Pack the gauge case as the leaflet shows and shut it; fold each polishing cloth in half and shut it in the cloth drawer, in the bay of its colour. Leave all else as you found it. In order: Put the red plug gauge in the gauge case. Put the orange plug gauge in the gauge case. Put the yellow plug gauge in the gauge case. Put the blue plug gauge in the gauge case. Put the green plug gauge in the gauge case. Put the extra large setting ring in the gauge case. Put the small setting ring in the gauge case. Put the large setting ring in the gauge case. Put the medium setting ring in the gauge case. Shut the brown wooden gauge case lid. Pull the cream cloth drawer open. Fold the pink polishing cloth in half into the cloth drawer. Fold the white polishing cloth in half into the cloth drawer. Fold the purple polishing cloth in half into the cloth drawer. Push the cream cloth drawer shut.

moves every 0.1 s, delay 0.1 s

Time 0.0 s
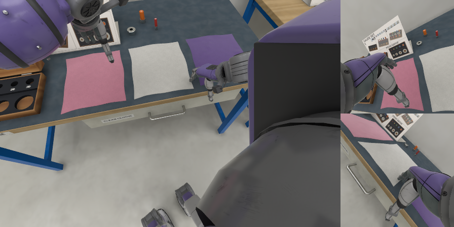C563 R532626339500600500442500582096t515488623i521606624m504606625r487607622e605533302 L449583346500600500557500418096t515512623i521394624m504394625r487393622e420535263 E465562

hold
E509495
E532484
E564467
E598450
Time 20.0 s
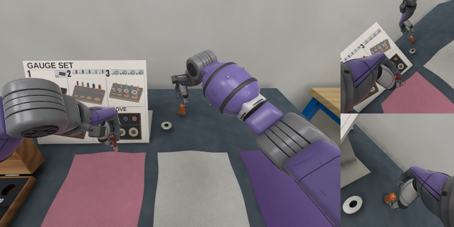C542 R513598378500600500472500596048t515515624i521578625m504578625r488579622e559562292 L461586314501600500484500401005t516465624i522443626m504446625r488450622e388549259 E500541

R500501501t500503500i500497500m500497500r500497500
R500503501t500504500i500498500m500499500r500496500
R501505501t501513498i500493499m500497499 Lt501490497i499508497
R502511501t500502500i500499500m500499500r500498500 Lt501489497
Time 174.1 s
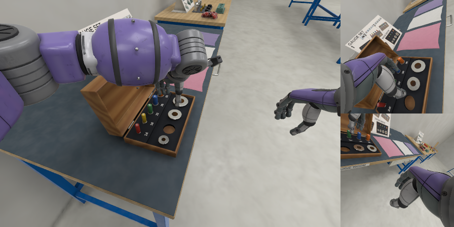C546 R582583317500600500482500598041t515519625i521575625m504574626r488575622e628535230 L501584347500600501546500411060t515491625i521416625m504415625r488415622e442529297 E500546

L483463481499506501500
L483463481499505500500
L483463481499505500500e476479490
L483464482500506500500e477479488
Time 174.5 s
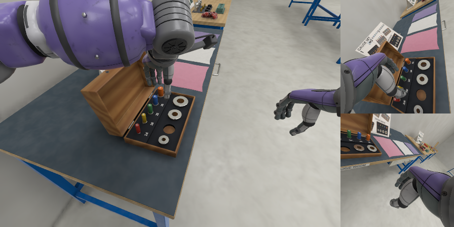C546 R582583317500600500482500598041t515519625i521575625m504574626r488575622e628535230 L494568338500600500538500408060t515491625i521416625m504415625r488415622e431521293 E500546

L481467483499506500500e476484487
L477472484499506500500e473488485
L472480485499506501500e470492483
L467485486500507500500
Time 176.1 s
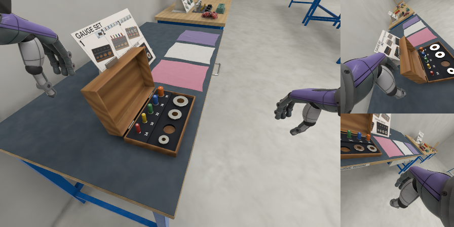C546 R582583317500600500482500598041t515519625i521575625m504574626r488575622e628535229 L442548316500600500501500400060t515491625i521416625m504415625r488415622e382521250 E500546

hold
hold
B500499501
B500497505
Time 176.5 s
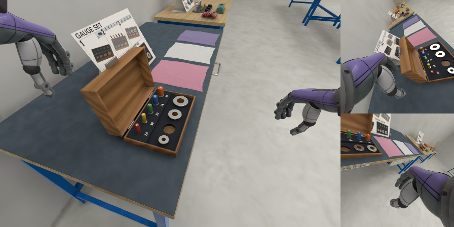C546 R582583317500600500482500598041t515519625i521575625m504574626r488575622e628535229 L441548316499600500501500400060t515491625i521416625m504415625r488415622e382521250 E500546

B499492513
B499487522
L501500500 B498481530
B498477538
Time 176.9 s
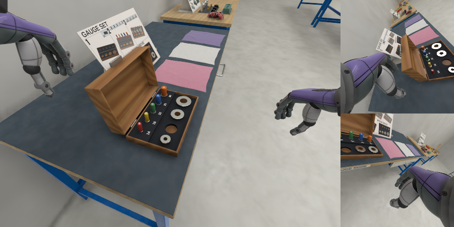C546 R582583317500600500482500598041t515519625i521575625m504574626r488575622e627535228 L442548316500600500501500400060t515491625i521416625m504415625r488415622e382521252 E500546

B498473543
B498470548
B498467554
B498465558
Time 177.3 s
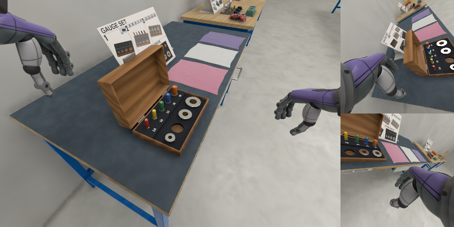C546 R582583317500600500482500598041t515519625i521575625m504574626r488575622e627535227 L441548316500600500501500400060t515491625i521416625m504415625r488415622e382521252 E500546

B498463560
B498463561
B498463561
B498464559
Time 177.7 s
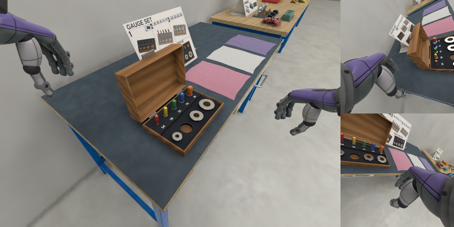C546 R582583317500600500482500598041t515519625i521575625m504574626r488575622e626535227 L441548316499600500501500400060t515491625i521416625m504415625r488415622e381522253 E500546

B498465556
B499468551
B499471548
B498475542
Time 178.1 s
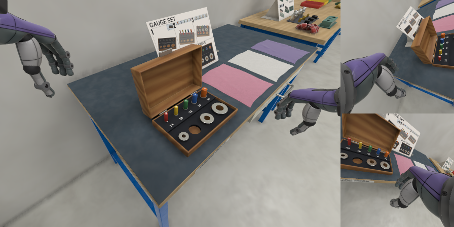C546 R582583317500600500482500598041t515519625i521575625m504574626r488575622e626535228 L441548316499600500501500400060t515491625i521416625m504415625r488415622e381522252 E500546

B498478535
B498483528
B499488520
B500493511
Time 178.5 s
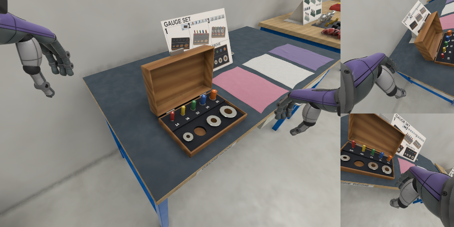C546 R582583317500600500482500598041t515519625i521575625m504574626r488575622e627535229 L441548316499600500501500400060t515491625i521416625m504415625r488415622e381522251 E500546

B500497504
B501498502
B502494505
B504489509
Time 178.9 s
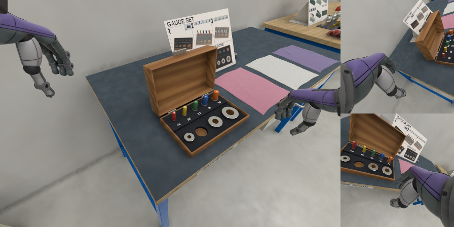C546 R582583317500600500482500598041t515519625i521575625m504574626r488575622e628535229 L441548316500600500501500400060t515491625i521416625m504415625r488415622e382521250 E500546

B505484513
B507481516
B508478519
B509475521
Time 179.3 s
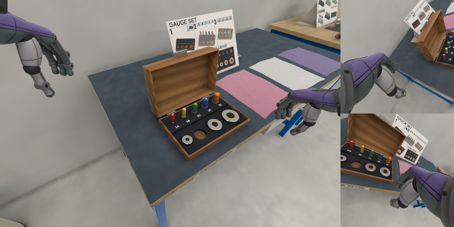C546 R582583317500600500482500598041t515519625i521575625m504574626r488575622e627535228 L441548316499600500501500400060t515491625i521416625m504415625r488415622e381521250 E500546

B510471524
B511469526
B512467527
B513465529
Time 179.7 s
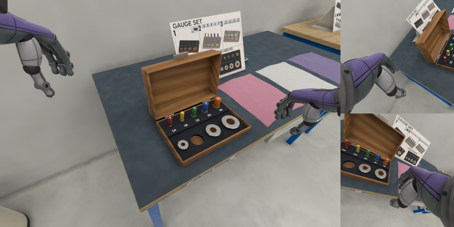C546 R582583317500600500482500598041t515519625i521575625m504574626r488575622e626535228 L441548316499600500501500400060t515491625i521416625m504415625r488415622e381521250 E500546

B514464531
B514464531
B514463531
B514461532
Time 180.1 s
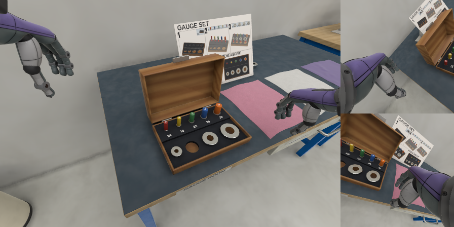C546 R582583317500600500482500598041t515519625i521575625m504574626r488575622e626535227 L441548316500600500501500400060t515491625i521416625m504415625r488415622e381521251 E500546

B514462532
B514462532
B514464530
B513465529
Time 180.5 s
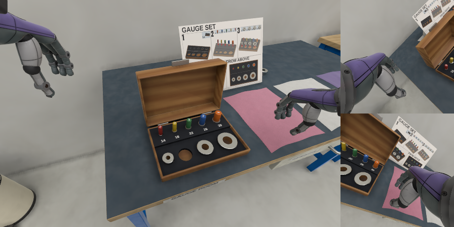C546 R582583317500600500482500598041t515519625i521575625m504574626r488575622e626535227 L441548316499600500501500400060t515491625i521416625m504415625r488415622e381521250 E500546

B512467528
B511470526
B511472524
B509475521
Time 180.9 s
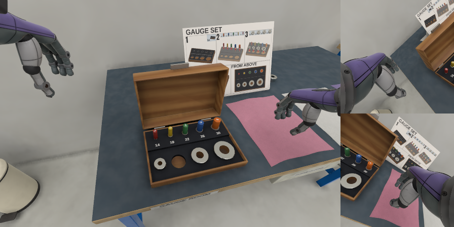C546 R582583317500600500482500598041t515519625i521575625m504574626r488575622e626535228 L441548316499600500501500400060t515491625i521416625m504415625r488415622e381521250 E500546

B508478518
B507481516
B505485512
L499500500 B504489510
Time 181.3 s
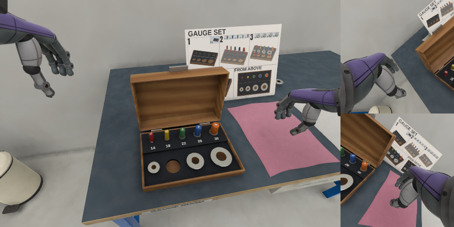C546 R582583317500600500482500598041t515519625i521575625m504574626r488575622e627535229 L441548316499600500501500400060t515491625i521416625m504415625r488415622e381521250 E500546

B502493506
hold
B501498501
B501496501
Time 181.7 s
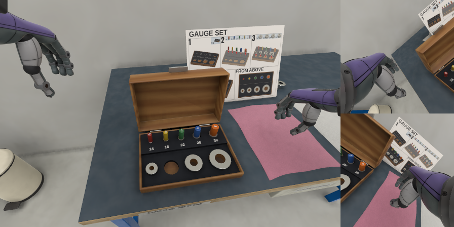C546 R582583317500600500482500598041t515519625i521575625m504574626r488575622e627535230 L441548316499600500501500400060t515491625i521416625m504415625r488415622e382521250 E500546

B501493501
B502490500
B503487501
B504484502
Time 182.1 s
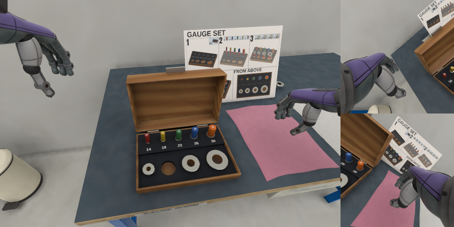C546 R582583317500600500482500598041t515519625i521575625m504574626r488575622e627535230 L441548316500600500501500400060t515491625i521416625m504415625r488415622e382521250 E500546

B504481502
B504478502
B505476502
B506474502
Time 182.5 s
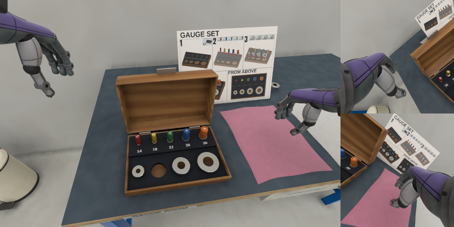C546 R582583317500600500482500598041t515519625i521575625m504574626r488575622e626535229 L441548316500600500501500400060t515491625i521416625m504415625r488415622e381521250 E500546

B506471503
B506469503
B507467503
B507466503
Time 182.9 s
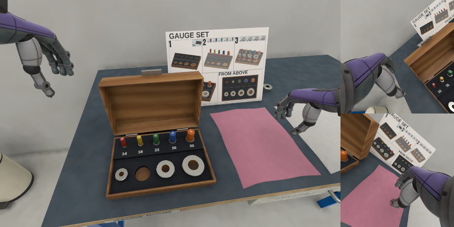C546 R582583317500600500482500598041t515519625i521575625m504574626r488575622e626535229 L441548316499600500501500400060t515491625i521416625m504415625r488415622e380521250 E500546

B508464504
B508463504
B508462503
B508461503
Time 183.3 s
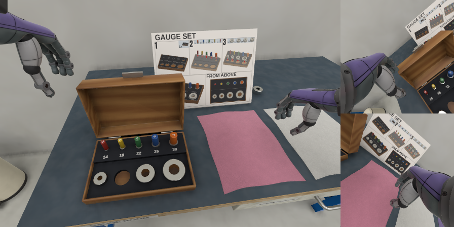C546 R582583317500600500482500598041t515519625i521575625m504574626r488575622e626535229 L441548316500600500501500400060t515491625i521416625m504415625r488415622e380521250 E500546

B508461504
B509461504
B509461504
B508461504
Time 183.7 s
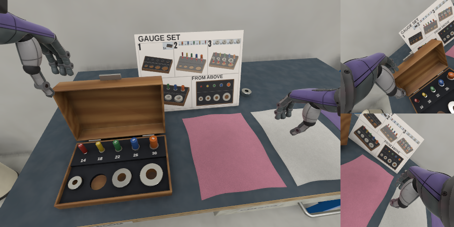C546 R582583317500600500482500598041t515519625i521575625m504574626r488575622e625535229 L441548316499600500501500400060t515491625i521416625m504415625r488415622e380521250 E500546

B508461504
B508462503
B508462503
B507464503
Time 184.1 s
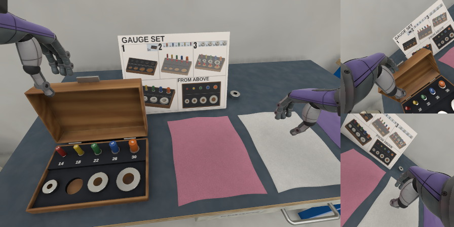C546 R582583317500600500482500598041t515519625i521575625m504574626r488575622e626535229 L441548316499600500501500400060t515491625i521416625m504415625r488415622e380521250 E500546

B507465504
B507467503
B507469503
B507470503
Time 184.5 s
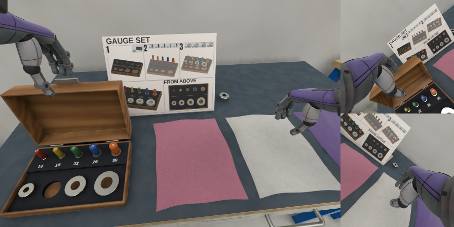C546 R582583317500600500482500598041t515519625i521575625m504574626r488575622e626535229 L441548316499600500501500400060t515491625i521416625m504415625r488415622e380521250 E500546

B506473503
B505475502
B504478502
B504480502
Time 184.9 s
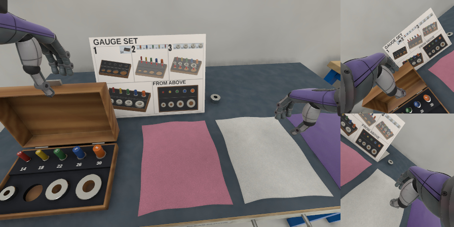C546 R582583317500600500482500598041t515519625i521575625m504574626r488575622e626535229 L441548316499600500501500400060t515491625i521416625m504415625r488415622e381521250 E500546

B504483502
B503487501
B502490501
B501492501
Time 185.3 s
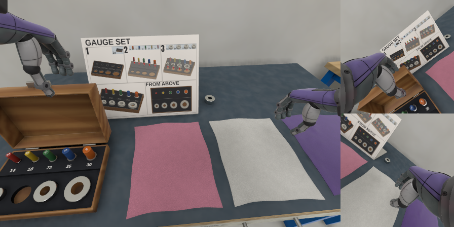C546 R582583317500600500482500598041t515519625i521575625m504574626r488575622e627535229 L441548316499600500501500400060t515491625i521416625m504415625r488415622e381521250 E500546

B501495500
hold
hold
hold
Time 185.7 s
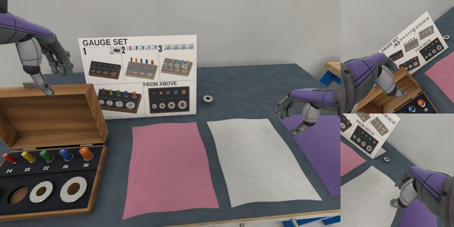C546 R582583317500600500482500598041t515519625i521575625m504574626r488575622e627535229 L441548316499600500501500400060t515491625i521416625m504415625r488415622e382521250 E500546

hold
hold
hold
hold
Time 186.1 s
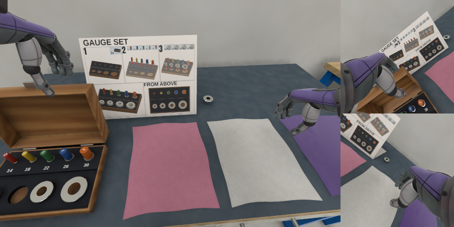C546 R582583317500600500482500598041t515519625i521575625m504574626r488575622e628535229 L441548316499600500501500400060t515491625i521416625m504415625r488415622e382521250 E500546

R498500503t500498500i500502500m500503500r500502500
R496501506t500492500i500508500m500508500r500508500
R492503512t500488500i500512500m500513500r500512500
R488504518500499500500i500510500
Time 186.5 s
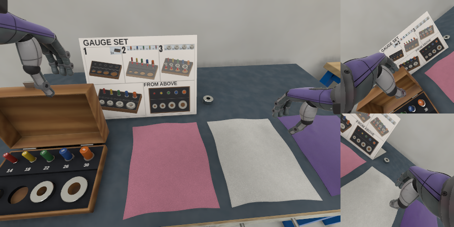C546 R581583319500600500483500598050t515514625i521579626m504579626r488580622e627538231 L441548316499600500501500400060t515491625i521416625m504415625r488415622e382521250 E500546

R484503524
R482503526500499500500
R481503526500498500500
R481504526
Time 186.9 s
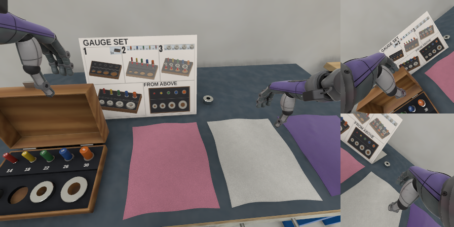C546 R574585329500600500481500598066t515507625i521587626m504587626r488587622e622552243 L441548316499600500501500400060t515491625i521416625m504415625r488415622e382521250 E500546

R482504526
R482505526501499500500
R482504526
R482503527500499499500
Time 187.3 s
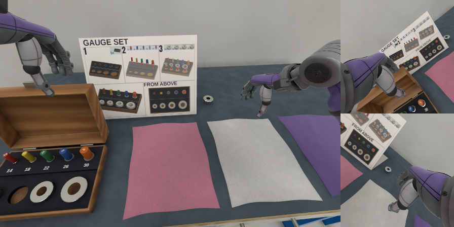C546 R566586340500600500479500598066t515507625i521587626m504587626r488587622e613560256 L441548316499600500501500400060t515491625i521416625m504415625r488415622e382521250 E500546

R480503527
R481503526501499500500
R482503526501498500500
R483503526
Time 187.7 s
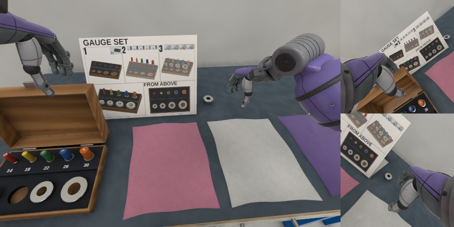C546 R558588352500600500477500597066t515507625i521587626m504587626r488587622e603564268 L441548316499600500501500400060t515491625i521416625m504415625r488415622e382521250 E500546

R482503527
R482503527501499500500
R482504528
R482506527500499500500
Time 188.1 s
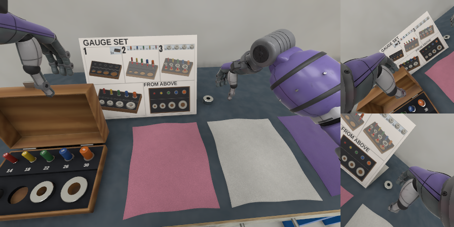C546 R550589363500600500476500597066t515507625i521587626m504587626r488587622e593564277 L441548316499600500501500400060t515491625i521416625m504415625r488415622e382521250 E500546

R485509524
R488514521501499500500
R491521519
R495525517
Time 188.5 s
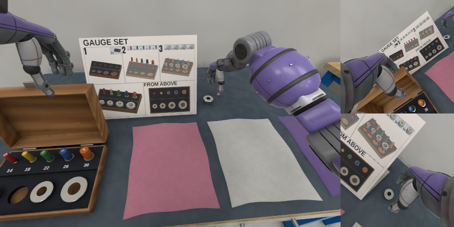C546 R544594374500600499474501597066t515507625i521587626m504587626r488587622e582562284 L441548316499600500501500400060t515491625i521416625m504415625r488415622e382521250 E500546

R497529515
R499529511
R499528505
R499524500
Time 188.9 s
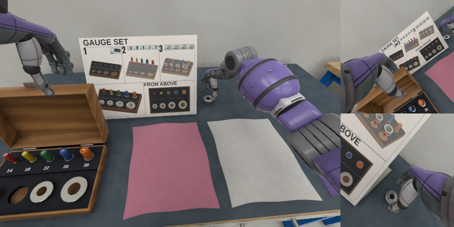C546 R542606379500600499474501597066t515507625i521587626m504588626r488587622e575564287 L441548316499600500501500400060t515491625i521416625m504415625r488415622e382521250 E500546

R500518499
R501512499
hold
R500501500
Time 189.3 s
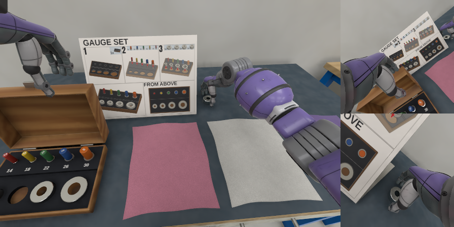C546 R542613379500600500474500597066t515507625i521587626m504588626r488587622e574567286 L441548316499600500501500400060t515491625i521416625m504415625r488415622e382521250 E500546

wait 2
Rt500503500i500496500m500495500r500495500
hold
Ri500496500m500495500r500495500
Rt500503500i500496500m500495500r500495500
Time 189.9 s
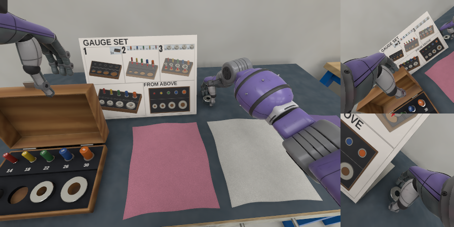C546 R542613379500600500474500597060t515509625i521584626m504583626r488583622e574567285 L441548316499600500501500400060t515491625i521416625m504415625r488415622e382521250 E500546

Ri500495500m500495500r500495500
Rt500503500i500495500m500495500r500495500
Rt500503500i500495500m500494500r500495500
Rt500504500i500495500m500494500r500495500
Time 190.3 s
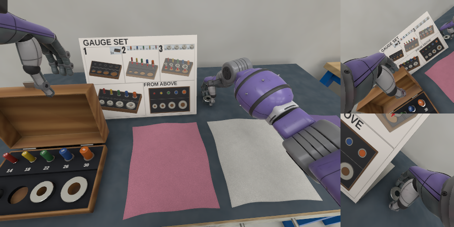C546 R542613379500600500474500597051t515512625i521578626m504577626r488577622e574567285 L441548316499600500501500400060t515491625i521416625m504415625r488415622e382521250 E500546

Rt500504500i500495500m500494500r500494500
Rt500504500i500494500m500494500r500494500
Rt500505500i500494500m500494500r500494500
Rt500501500i500494500m500499500r500494500
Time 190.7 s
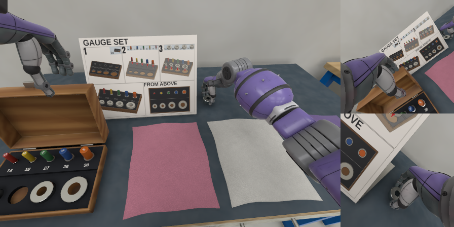C546 R542613379500600500474500597041t515516625i521571626m504571626r488570622e574567285 L441548316499600500501500400060t515491625i521416625m504415625r488415622e382521250 E500546

Rt500502499i500499499m500498499r500495500
Rt501512498i500495498m500496498
Rt501522495i500490497m500493497
Rt502528493i500485496m500491497
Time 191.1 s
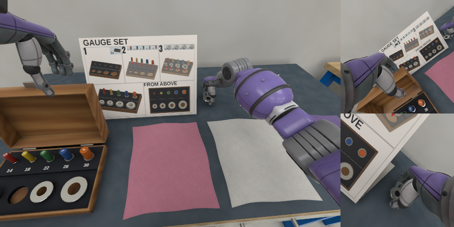C546 R542613379500600500474500597038t515517624i521570625m504570626r488564622e574567285 L441548316499600500501500400060t515491625i521416625m504415625r488415622e382521250 E500546

Rt501523495i499488497
Rt501518497i499489498m500492498r500499500
hold
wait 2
R500495500
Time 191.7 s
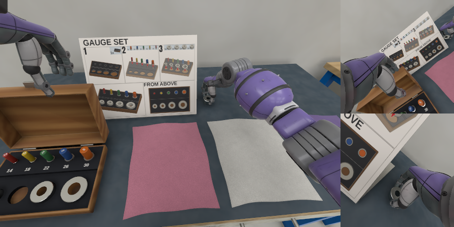C546 R542613379500600500474500597037t515518624i521569625m504570626r488563622e574567285 L441548316499600500501500400060t515491625i521416625m504415625r488415622e382521250 E500546

R500489499e505494501
R500478500t501520496
R500471499
R496469492t501523495i500487497m501491497
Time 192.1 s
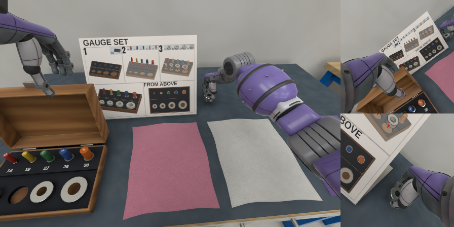C546 R542607379500600500474500597036t515518624i521569625m504570626r488563622e575565286 L441548316499600500501500400060t515491625i521416625m504415625r488415622e382521250 E500546

R492473485500501500500t501525494i500486496m501490497
R487481475t502526494i499485496
R483489468499501500500
R482494462499502500500
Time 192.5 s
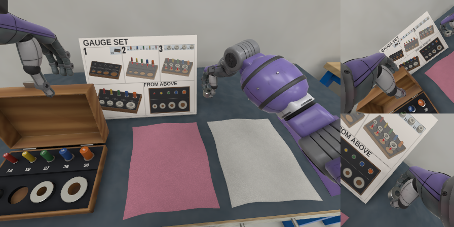C546 R538597371500600500475500597036t515519624i521569625m504570626r488563622e580565284 L441548316500600500501500400060t515491625i521416625m504415625r488415622e382521250 E500546

R481494461
R480494460499501500500e511508489
R479493461499501500500e508506492
R479494462499502500500e503506494
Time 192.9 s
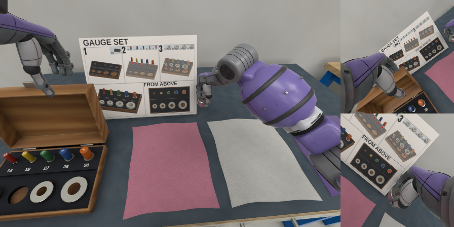C546 R530594354500600500478500597036t515519624i521569625m504570626r488563622e585569279 L441548316500600500501500400060t515491625i521416625m504415625r488415622e382521250 E500546

R478494461
R478494462499501500500
R477495463499501500500
R479495467500502500500
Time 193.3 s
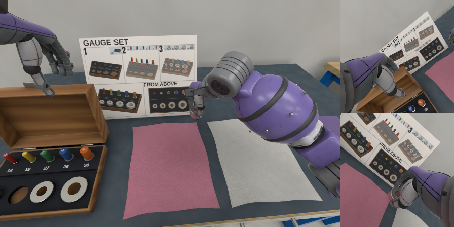C546 R521592337500600500480500598036t515519624i521569625m504570626r488563622e586572277 L441548316499600500501500400060t515491625i521416625m504415625r488415622e382521250 E500546

R482497471
R488498480
R493498488499500500500
R497498494
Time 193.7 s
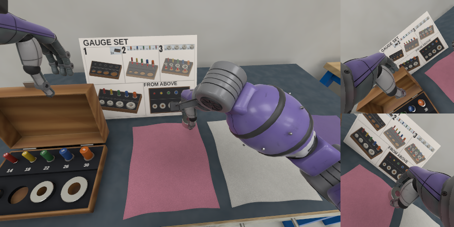C546 R515591327500600501482499598036t515519624i521569625m504570626r488563622e583575276 L441548316499600500501500400060t515491625i521416625m504415625r488415622e382521250 E500546

hold
hold
hold
B500501500
B499503500
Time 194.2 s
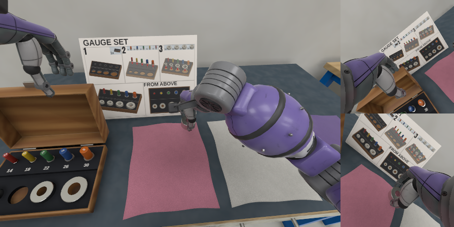C546 R514591326500600500481500598036t515519624i521569625m504570626r488563622e582575276 L441548316499600500501500400060t515491625i521416625m504415625r488415622e382521250 E500546

B497506501
R499499500 B495509501
B493512501
B492516501
